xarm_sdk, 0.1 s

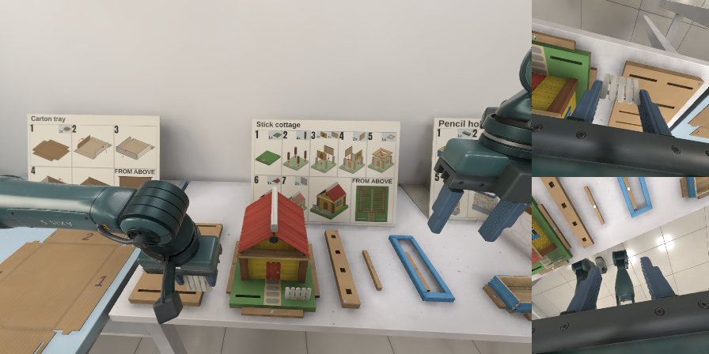R 397 -202 238, 0 0 -100, -2 -100 0, 55. L 330 200 83, 22 4 -97, -17 99 0, 49. Base. Camera 117 19 463, 83 18 -53, 22 -98 0
right.set_servo_cartesian([396.8, -202.3, 238.3, -180.0, -0.1, -0.9])
right.set_gripper_position(424)
left.set_servo_cartesian([330.5, 199.6, 83.3, 179.8, 12.9, -170.2])
left.set_gripper_position(378)
base.move(0.0, 0.0, 0.0)

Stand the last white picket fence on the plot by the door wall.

right.set_servo_cartesian([396.7, -202.4, 238.1, -179.9, -0.1, -0.9])
left.set_servo_cartesian([342.8, 146.3, 81.1, 180.1, 12.9, -170.2])
left.set_gripper_position(308)
base.move(-0.1, 0.1, 0.0)
